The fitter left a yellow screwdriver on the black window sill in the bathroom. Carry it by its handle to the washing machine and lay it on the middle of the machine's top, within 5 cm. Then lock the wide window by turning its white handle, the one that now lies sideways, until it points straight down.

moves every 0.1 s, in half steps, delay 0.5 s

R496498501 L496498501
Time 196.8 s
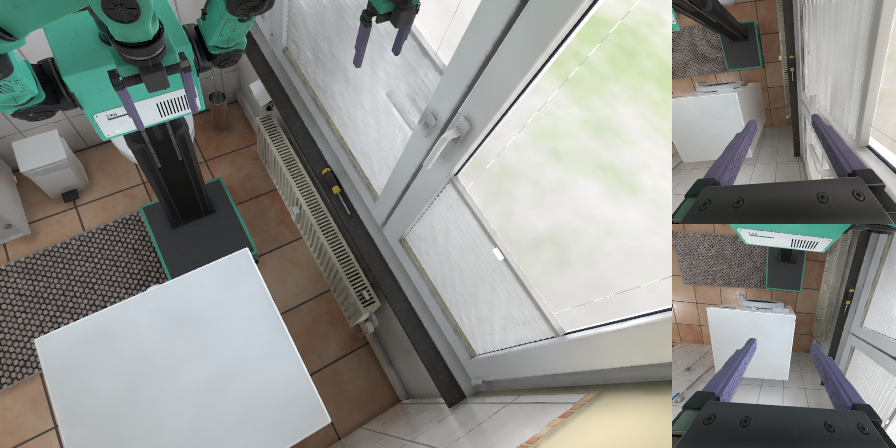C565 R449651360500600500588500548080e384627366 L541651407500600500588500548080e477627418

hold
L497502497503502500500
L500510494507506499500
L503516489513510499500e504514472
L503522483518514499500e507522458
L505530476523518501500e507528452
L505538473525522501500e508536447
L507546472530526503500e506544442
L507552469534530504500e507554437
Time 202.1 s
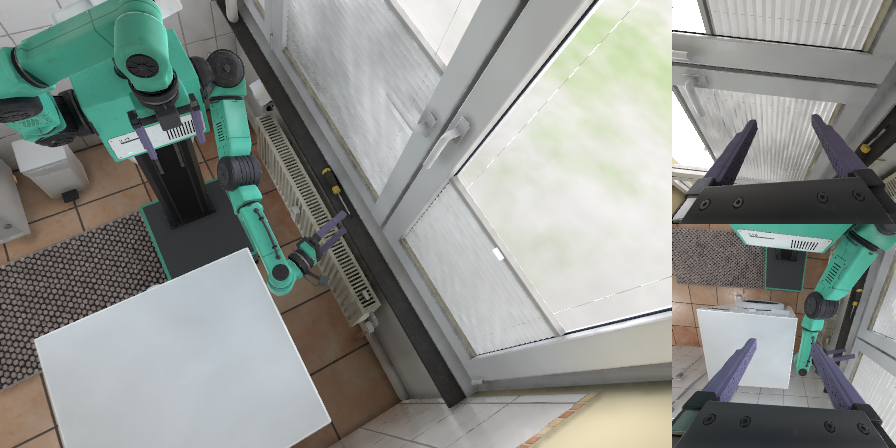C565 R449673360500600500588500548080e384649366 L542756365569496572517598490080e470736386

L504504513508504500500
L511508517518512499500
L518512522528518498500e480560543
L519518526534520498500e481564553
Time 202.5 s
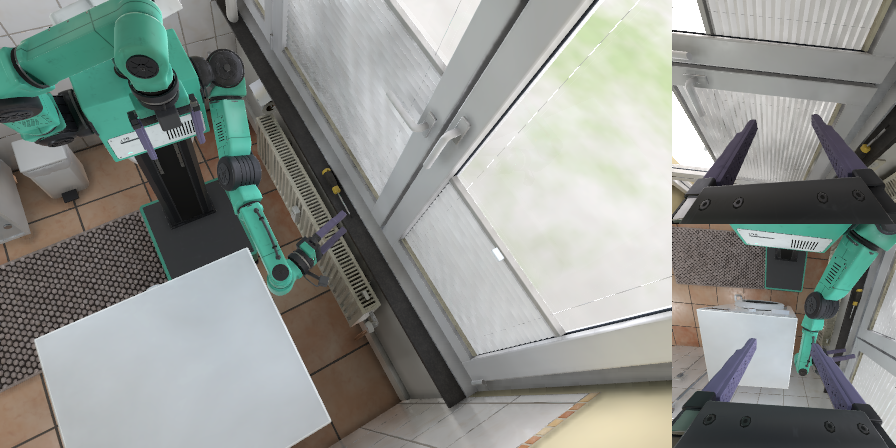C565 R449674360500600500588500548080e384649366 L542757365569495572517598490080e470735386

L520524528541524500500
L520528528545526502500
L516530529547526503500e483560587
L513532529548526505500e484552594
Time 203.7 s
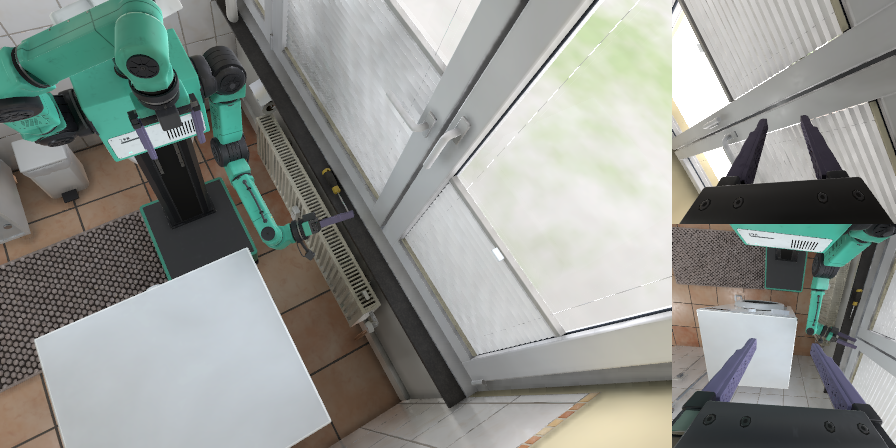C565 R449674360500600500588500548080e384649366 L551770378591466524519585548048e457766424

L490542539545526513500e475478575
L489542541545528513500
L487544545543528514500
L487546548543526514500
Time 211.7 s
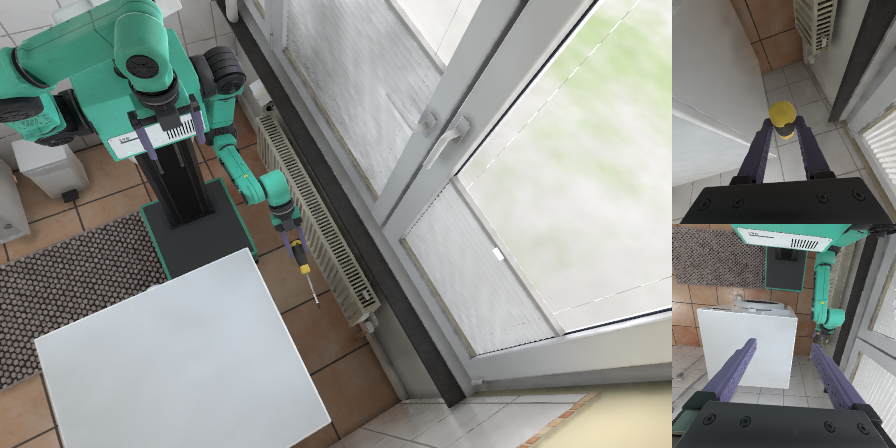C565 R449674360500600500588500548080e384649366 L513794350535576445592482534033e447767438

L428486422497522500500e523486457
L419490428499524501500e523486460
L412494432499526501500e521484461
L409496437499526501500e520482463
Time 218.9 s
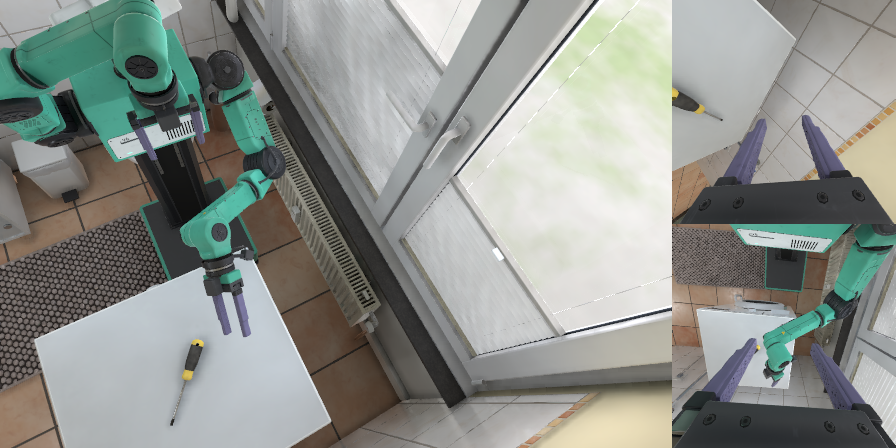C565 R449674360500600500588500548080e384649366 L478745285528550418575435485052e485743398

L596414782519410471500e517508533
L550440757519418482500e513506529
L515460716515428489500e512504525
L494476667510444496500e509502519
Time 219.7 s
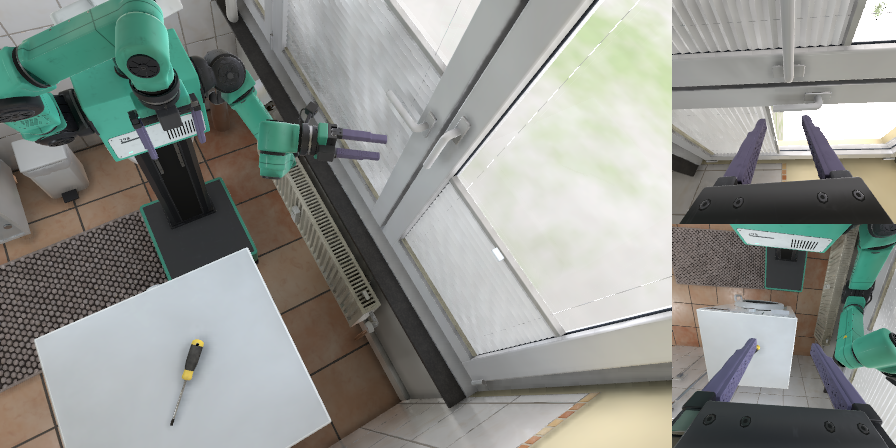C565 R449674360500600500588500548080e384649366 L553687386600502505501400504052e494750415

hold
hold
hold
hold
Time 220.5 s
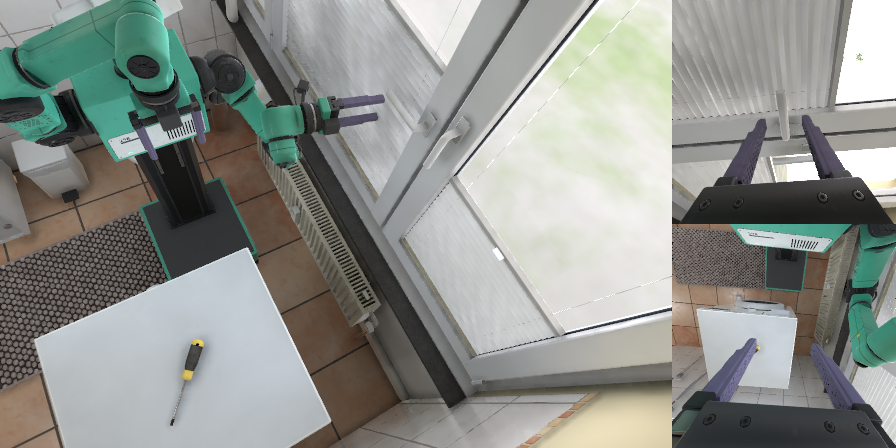C565 R449674360500600500588500548080e384649366 L552685405596500529500400500052e496750418

L518498508499500499493
L539500513
L550500516
L553500516
L546500514
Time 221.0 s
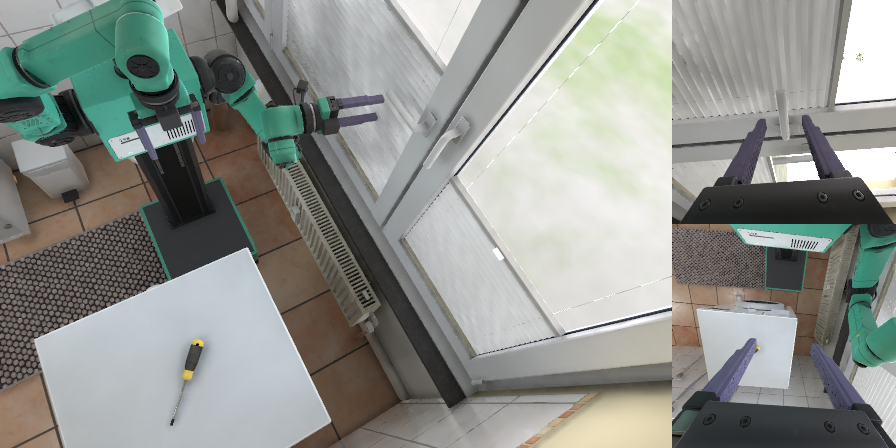C565 R449674360500600500588500548080e384649366 L551685405596500529500400500052e495750418

L532498511
L514496506
hold
hold
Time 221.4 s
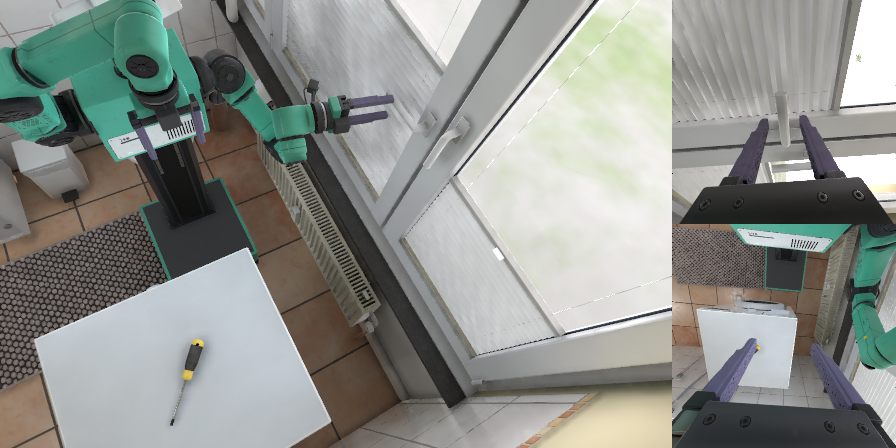C565 R449674360500600500588500548080e384649366 L557685407596500529500400500045e497750420

L496498501500500500460
L497498503500500500460
L497498503500500500460
L496498501500500500460
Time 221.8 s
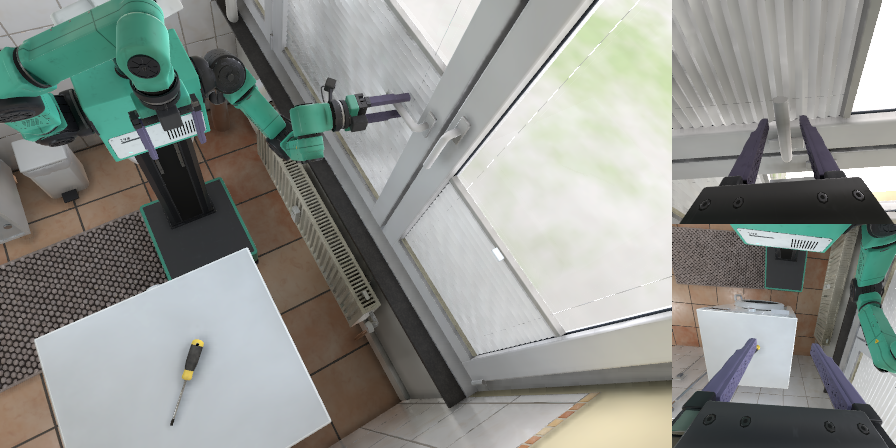C565 R449674360500600500588500548080e384649366 L567686410596500529500400500045e498750422

L496496501500500497483
hold
L496496501499500499500
L496504501488500492500
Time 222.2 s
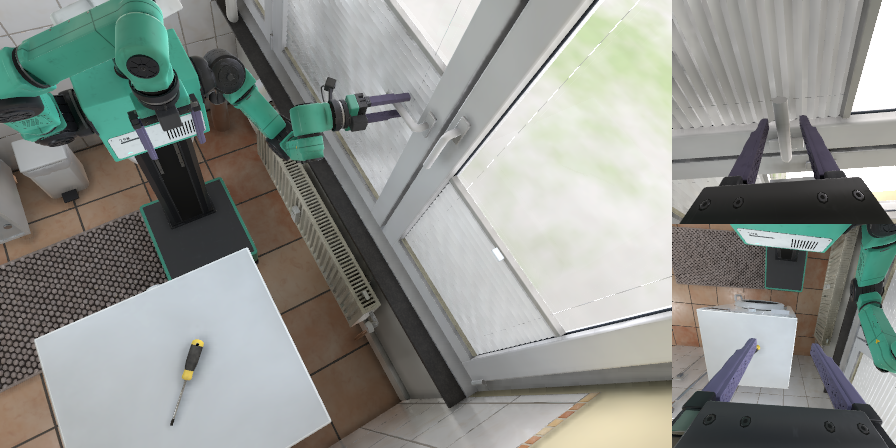C565 R449674360500600500588500548080e384649366 L567685410596500529500400500043e498750422

L496514498472500485500
L497518497467500482500
L497518497467500482500
L499518496467500482500
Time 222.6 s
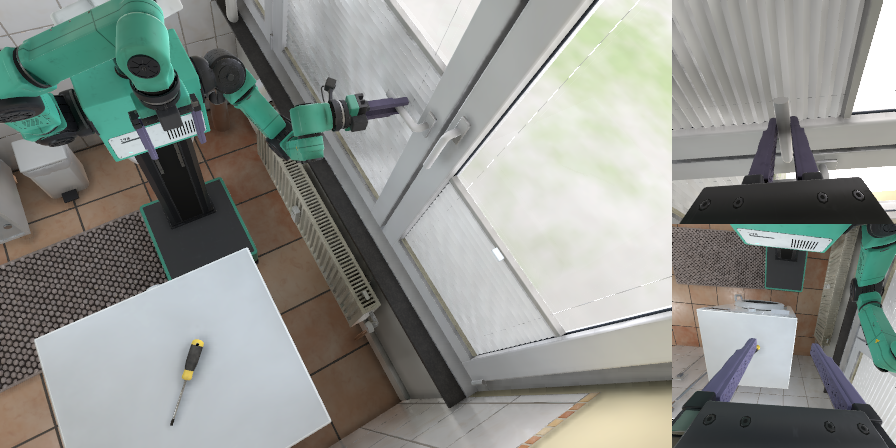C565 R449674360500600500588500548080e384649366 L567686410596500529500400500018e498750423

L499518493467500482500
L500516492468498483500
L500516492470498482500
L502514490470500482500
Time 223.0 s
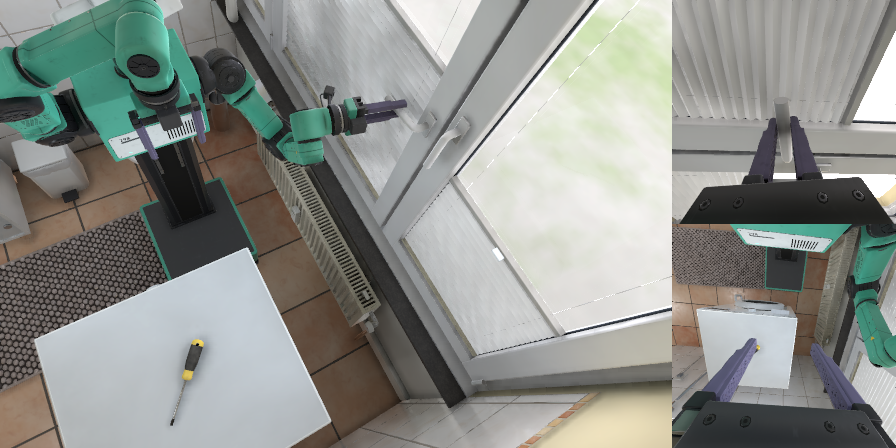C565 R449674360500600500588500548080e384649366 L567688410596497529493401513018e495753424

L502514487468500483500
L502514487468500483500
L503512486468500483500
L503510486468500483500
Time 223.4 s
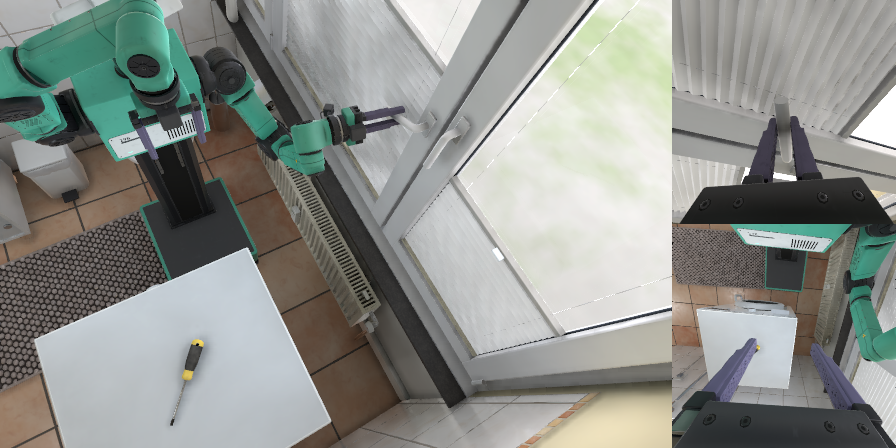C565 R449674361500600500588500548080e384649366 L568693408595491531479411539018e490757426

L505510485468500483500
L505508485467500482500
L505506485468500483500
L505504482468500483500
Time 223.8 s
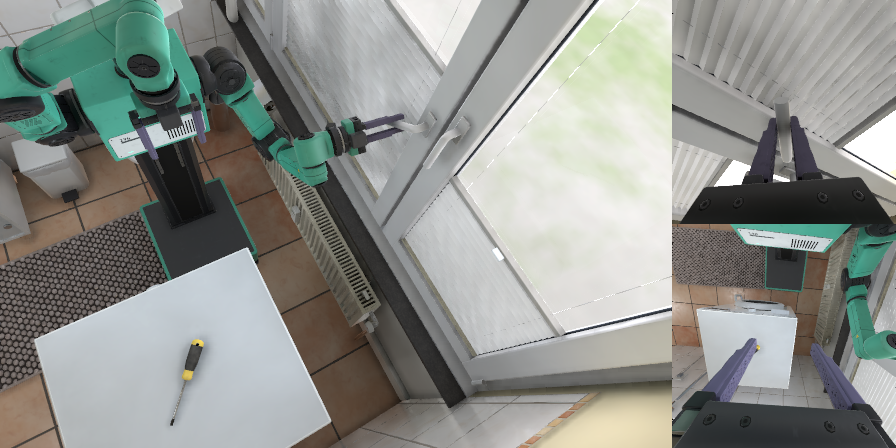C565 R449674360500600500588500548080e384649366 L569697406593486533469424557018e487759426

L505504482468500483500
L505502482468500483500
L505500482468500483500
L505498482468502483500
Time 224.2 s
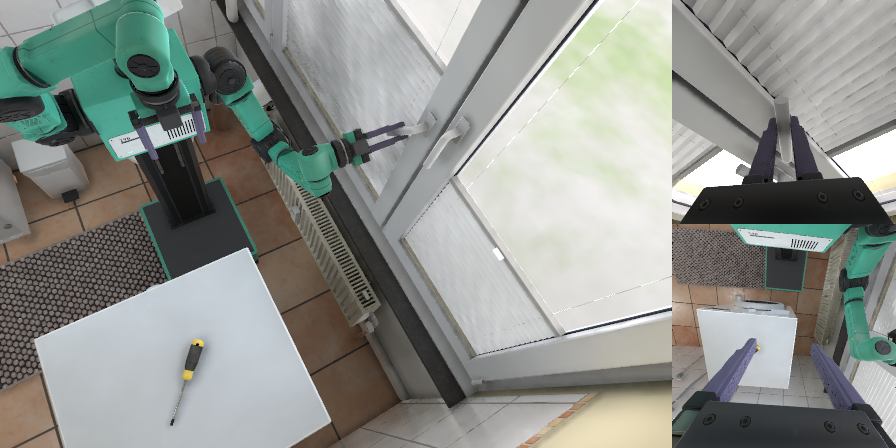C565 R449674360500600500588500548080e384649366 L571700403591482538459448575018e487759425

L505498482470502482500
L503496486475500485500
L502494490483500491500
L499494496492502497500
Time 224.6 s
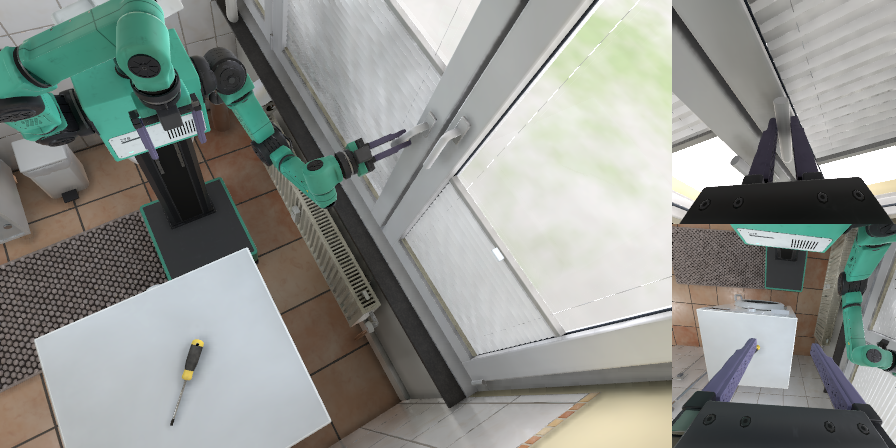C565 R449674360500600500588500548080e384649366 L573702399588480542453473584018e487757421

hold
hold
L496494498497500497500
hold
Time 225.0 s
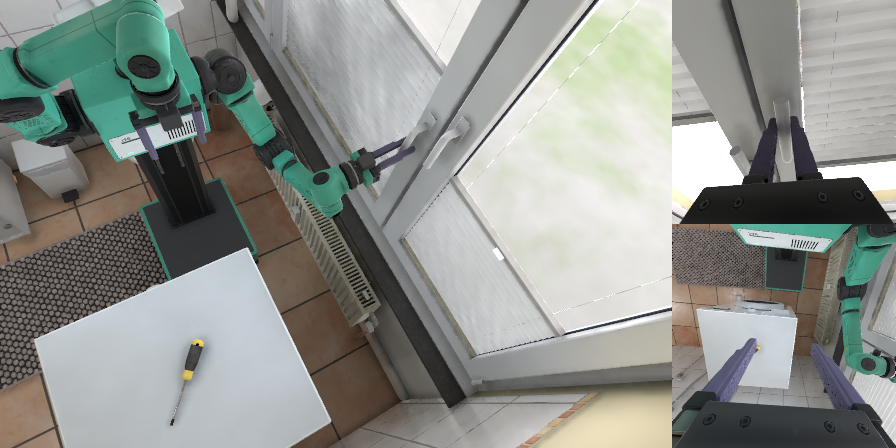C565 R449674360500600500588500548080e384649366 L575703395586479547452498587018e489754417

hold
L494496500500500500500
hold
hold
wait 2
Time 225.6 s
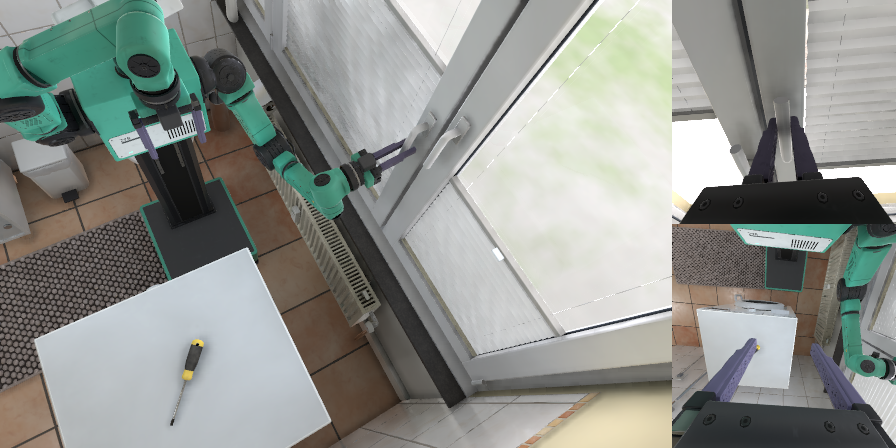C565 R449674361500600500588500548080e384649366 L575703395586480547452501588018e489754416

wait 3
L496496501500500500531
hold
hold
L496498501
hold
L489500497499500499500
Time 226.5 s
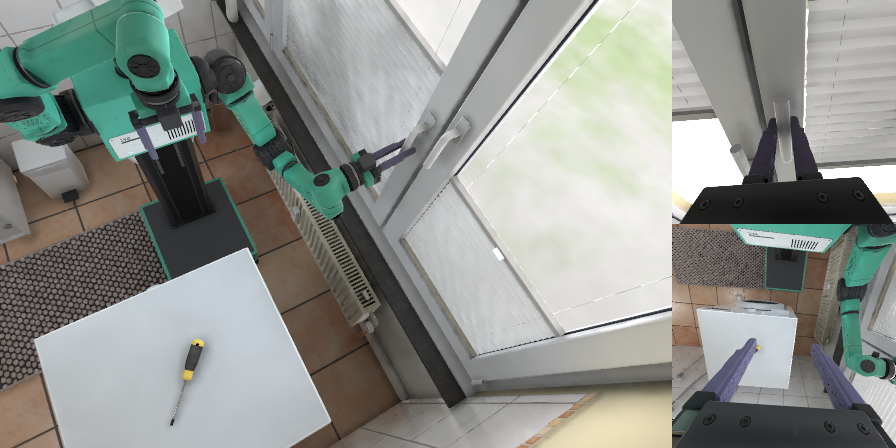C565 R449674360500600500588500548080e384649366 L575703394586480547452501588018e489754416

L478502488
L464506482499500499500
L451508477
L444508472
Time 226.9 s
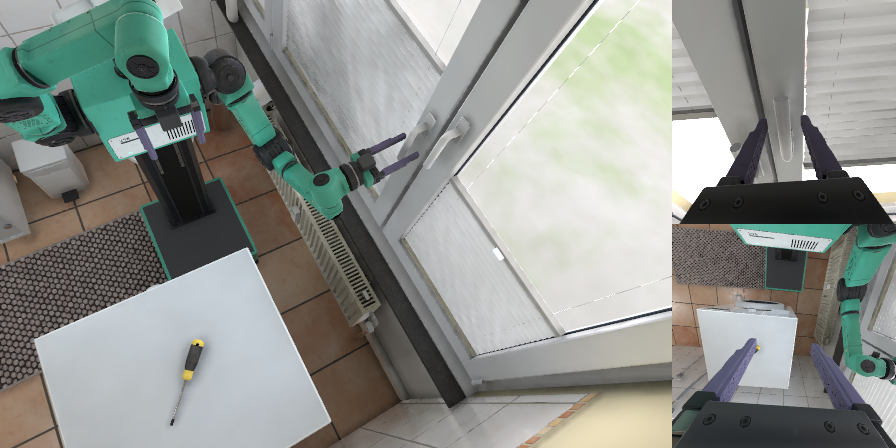C565 R449674360500600500588500548080e384649366 L575703394586480547452501588049e489754416

L443508471
L449510474
L457508480
L471504486
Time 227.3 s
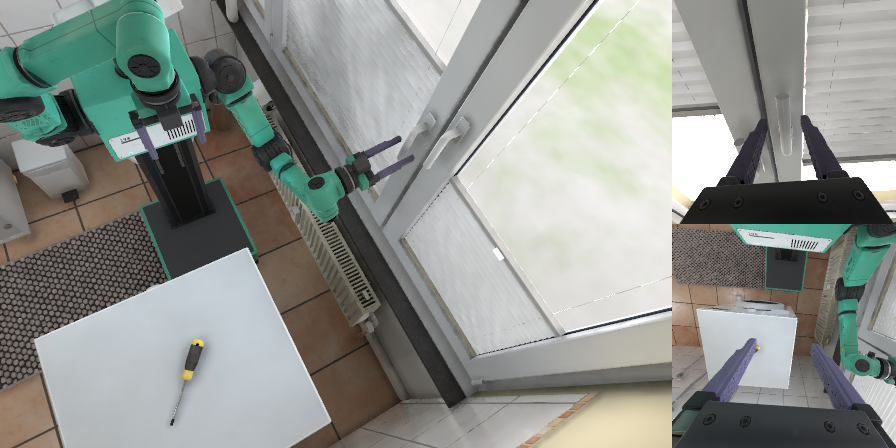C565 R449674360500600500588500548080e384649366 L571704392586479547452502588049e487755415

hold
hold
hold
L497498503
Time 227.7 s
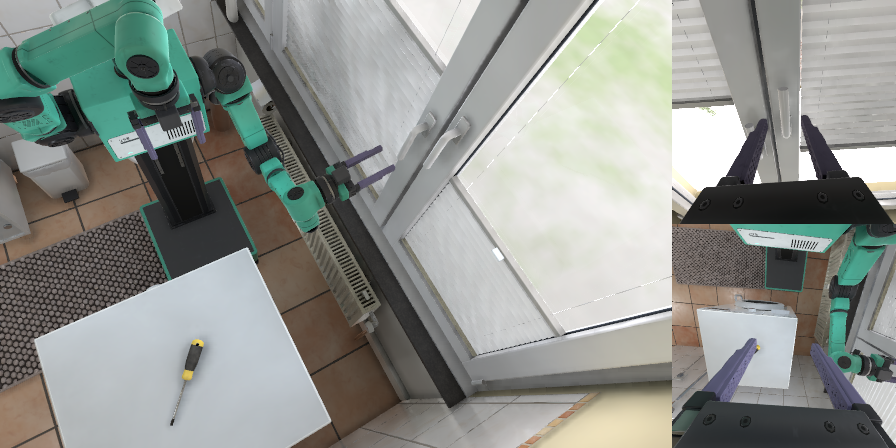C565 R449674360500600500588500548080e384649366 L561706386586479547452502588049e482756413

hold
hold
hold
hold
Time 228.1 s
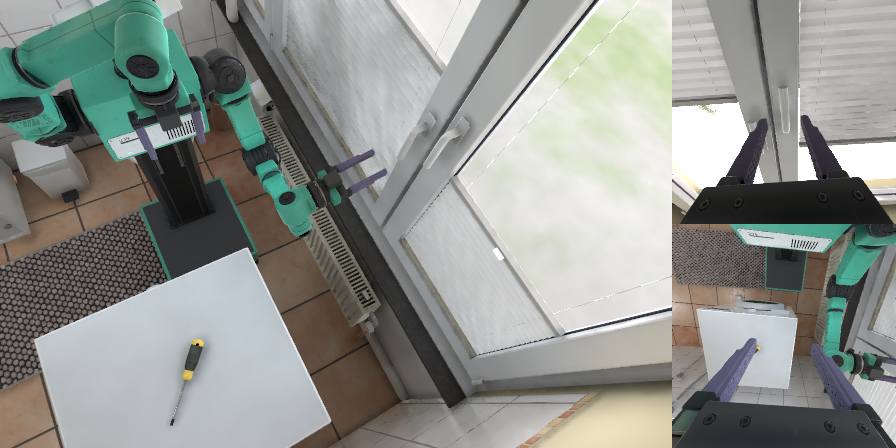C565 R449674360500600500588500548080e384649366 L556707383586479547452502588049e480757412

hold
hold
hold
hold
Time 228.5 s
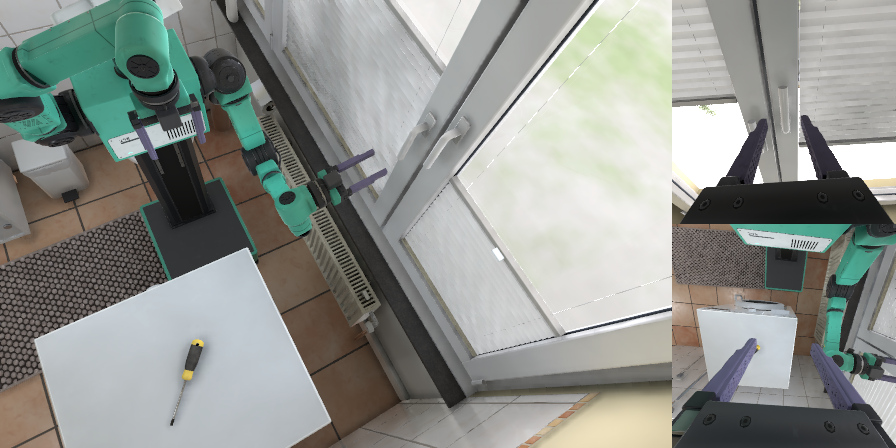C565 R449674360500600500588500548080e384649366 L556707384586479547452502588049e480757412

hold
hold
hold
hold
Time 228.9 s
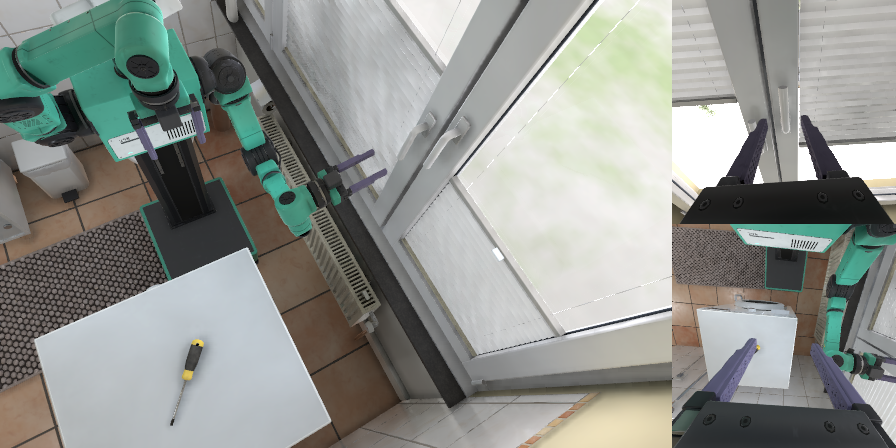C565 R449674360500600500588500548080e384649366 L556707384586479547452502588049e480757412

done
